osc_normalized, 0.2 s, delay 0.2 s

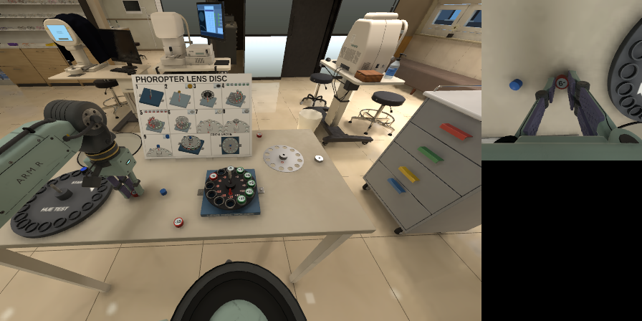R 546 321 25, 0 0 -100, 5 100 0, 22. Base. Camera 238 -2 433, 72 -2 -69, -3 -100 0

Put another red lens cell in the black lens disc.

[0.004, -0.212, 0.101, 0.000, 0.005, -0.017, 0.80, 0.000, 0.000, 0.000]
